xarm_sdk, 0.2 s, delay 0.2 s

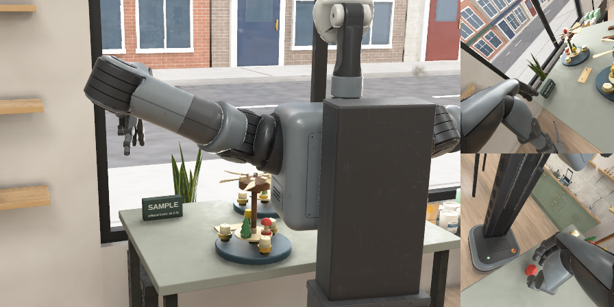R 388 -181 36, 1 0 -100, -57 82 0, 30, tips 17 23 123, 26 70 124, 6 69 124, -13 40 67. L 457 439 312, 0 -1 -100, -96 27 0, 96, tips 17 10 123, 29 -103 124, 6 -103 124, -13 -40 66. Base. Camera -1096 447 670, 96 -17 -24, -17 -98 1
right.set_servo_cartesian([387.9, -180.5, 35.8, -179.9, 0.5, -145.5])
right.set_gripper_position(265)
right.move_thumb(17.2, 22.9, 123.4)
right.move_index(25.6, 69.8, 124.2)
right.move_middle(5.6, 69.0, 124.2)
right.move_ring(-13.1, 40.1, 66.9)
left.set_servo_cartesian([457.2, 438.7, 312.0, -180.0, -0.3, -105.6])
left.set_gripper_position(850)
left.move_thumb(17.0, 10.1, 122.7)
left.move_index(28.8, -103.3, 124.4)
left.move_middle(5.6, -103.1, 124.4)
left.move_ring(-13.1, -40.2, 66.3)
base.move(0.0, 0.0, 0.0)

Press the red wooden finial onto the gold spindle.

right.set_servo_cartesian([387.7, -180.2, 16.6, -179.9, 0.5, -145.5])
right.set_gripper_position(162)
right.move_thumb(17.2, 29.1, 123.4)
right.move_index(25.4, 63.5, 124.3)
right.move_middle(5.6, 62.5, 124.3)
right.move_ring(-13.1, 40.1, 67.1)
left.set_servo_cartesian([457.7, 438.6, 311.9, -180.0, -0.3, -105.6])
left.move_thumb(17.0, 10.2, 123.2)
left.move_index(29.2, -103.3, 124.4)
left.move_middle(5.6, -103.3, 124.4)
left.move_ring(-13.4, -41.0, 65.5)
base.move(0.0, -0.1, 0.0)
